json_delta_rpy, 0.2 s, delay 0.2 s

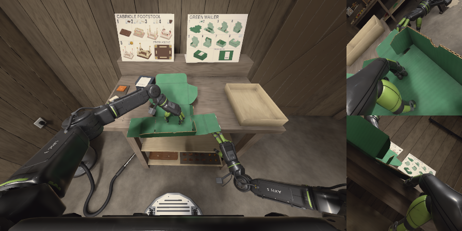R 421 -241 810, 80 21 -56, 54 14 83, 92, tips 15 -7 124, 24 100 126, 6 100 125, -10 40 66, -22 39 59. L 519 -5 878, 1 0 -100, 11 99 0, 57, tips 15 -10 125, 24 -83 126, 7 -82 126, -10 -40 66, -22 -39 59. Base. Head 0 49. Camera 99 -1 1408, 66 0 -75, 0 -100 0

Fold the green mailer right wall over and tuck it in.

{"right": {"position": {"x": 1.7, "y": 5.6, "z": 27.0}, "rotation": {"roll": -1.4, "pitch": 4.7, "yaw": -0.7}}, "left": {"grip": 0.42, "thumb": {"thumb_x": 0.1, "thumb_y": -0.8, "thumb_z": -1.1}}}
